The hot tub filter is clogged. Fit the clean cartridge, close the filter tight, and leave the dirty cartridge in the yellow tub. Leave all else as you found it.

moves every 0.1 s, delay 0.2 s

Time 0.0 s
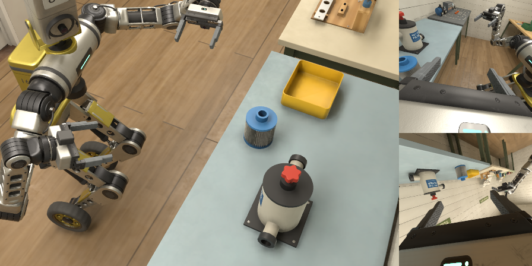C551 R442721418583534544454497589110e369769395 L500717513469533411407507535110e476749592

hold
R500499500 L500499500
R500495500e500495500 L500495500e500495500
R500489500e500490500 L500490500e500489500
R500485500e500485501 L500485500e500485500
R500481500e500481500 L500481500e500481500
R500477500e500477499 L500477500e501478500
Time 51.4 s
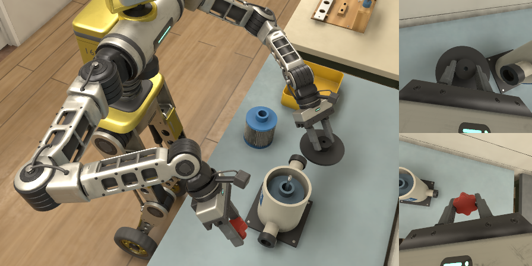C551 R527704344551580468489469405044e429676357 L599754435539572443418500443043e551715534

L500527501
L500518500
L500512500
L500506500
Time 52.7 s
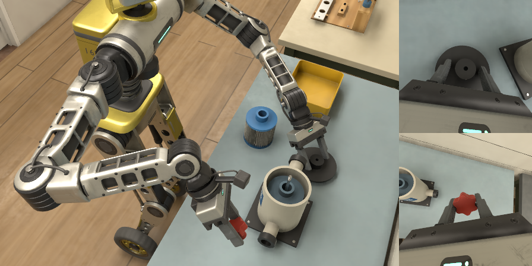C551 R527704344551580468489469405044e429676357 L599769435539572443418500443066e548720532

L496451496501502500500
L491451489501503500500
L486453483500504500497
L481457477500504500500
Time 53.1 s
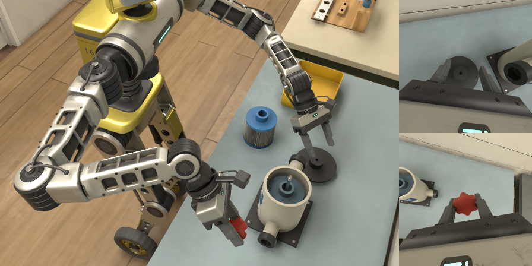C551 R527704344551580468489469405044e429676357 L597748433538573443416500445066e553712533

L478461472501504501500
L475465468501504501500
L474469466500504500500
L472474465500504500500
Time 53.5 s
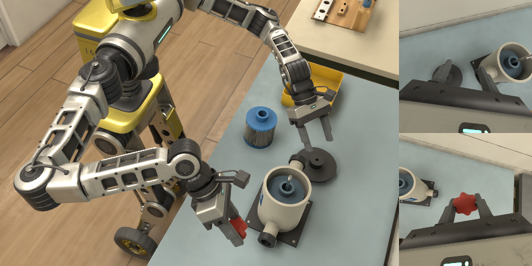C551 R527704344551580468489469405044e429676357 L587730421534573441413500450063e555705523

L470479463500504500497
L468488460500504500500
L468498460500504500500
L473516467501504500500
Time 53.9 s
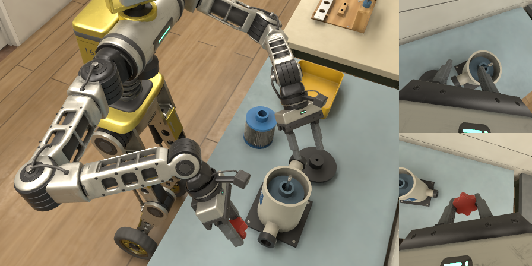C551 R527704344551580468489469406044e429676357 L574721405530573439410500456060e553700507

L480530475500503500500
L489539486500503500500
L496540495
L499532499
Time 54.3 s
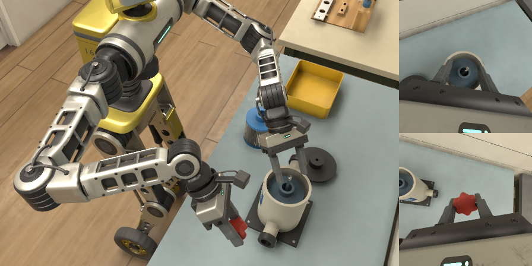C551 R527704344551580468489469405044e429676357 L565732393527574439408501461060e548703498

L500522500
L500510501
L500503501
hold
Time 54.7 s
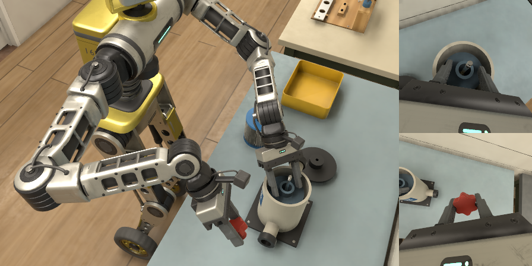C551 R527704344551580468489469405044e429676357 L565743393526574438408501461060e546708499

L500500500500500500460
L500500500500500500460
L500500500500500500460
L500500500500500501490
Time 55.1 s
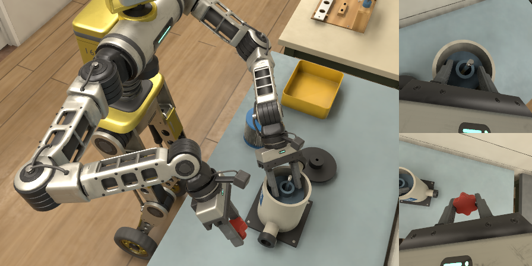C551 R527704344551580468489469405044e429676357 L565743393527574438408501461038e546708499

L500500500500500500490
L500500500500500500490
L500500500
hold
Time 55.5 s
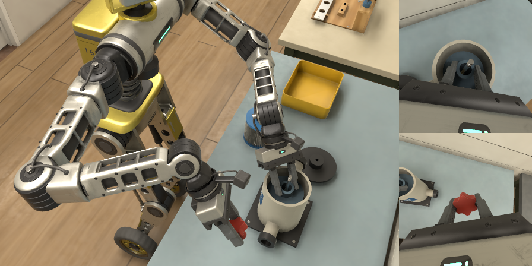C551 R527704344551580468489469405044e429676357 L565743393526574438408500461039e546708499

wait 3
L500484500
L500467500
L500453500
L499447500
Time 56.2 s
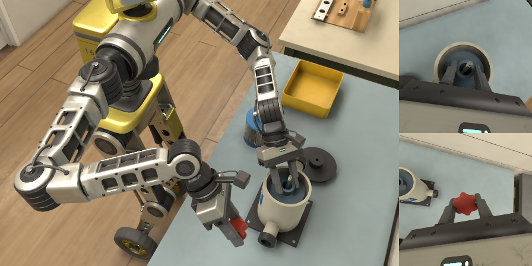C551 R527704344551580468489469405044e429676357 L565736393526574438408500461039e547705498

L499443499
L500444499
L500446500
L500450501
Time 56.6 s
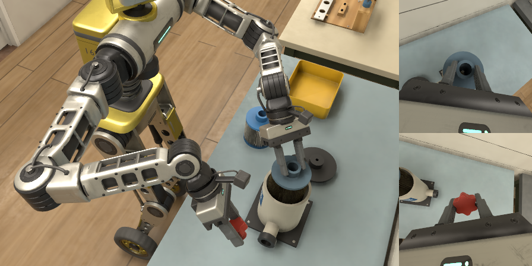C551 R527704344551580468489469405044e429676357 L565712393526574438408500461039e550693496

L503461507499499500500
L507473516499497500500
L513485531500495499500
L516495544500493500500
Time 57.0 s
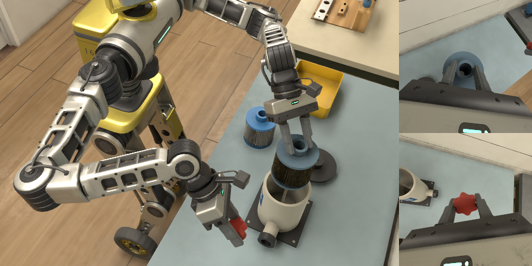C551 R527704344551580468489469405044e429676357 L566695396527574439409500459039e552684496

L519502551500492500500
L520506553500492500500
L519508552500493500500
L519510552501493500500
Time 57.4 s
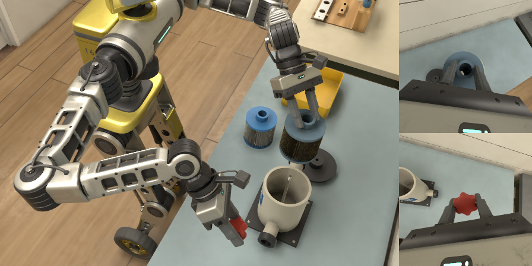C551 R527704344551580468489469405044e429676357 L574694417535574442414500449039e558687514

L519512552501492500500
L519513552500492501500
L519513552500492501500
L519513552500492500500
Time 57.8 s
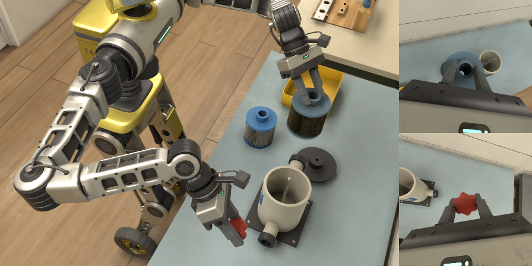C551 R527704344551580468489469405044e429676357 L582699440541574446420500440039e560692534

L519514551500492500500
L519515551500492500500
L518515551500492500500
L518515551501492500500
